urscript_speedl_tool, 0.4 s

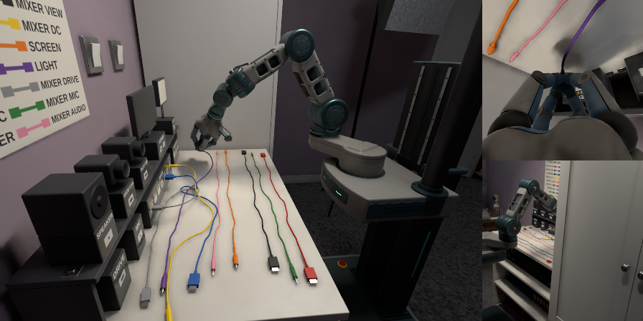R -168 353 961, -43 84 33, -90 -37 -22, 0, tips 0 -11 159, 12 0 159, 0 8 158, -8 0 158. Base. Camera 430, 0 40 92, 100 -1 0

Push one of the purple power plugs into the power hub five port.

speedl(in_tool([0.017, 0.026, 0.003, -0.25, 0.27, -0.58]), a=5)
rq_move(255)
set_thumb([0.000, 0.000, 0.000])
set_index([0.000, 0.000, 0.000])
set_middle([0.000, 0.000, 0.000])
set_ring([0.000, 0.000, 0.000])
set_base([0.000, 0.000, 0.000])
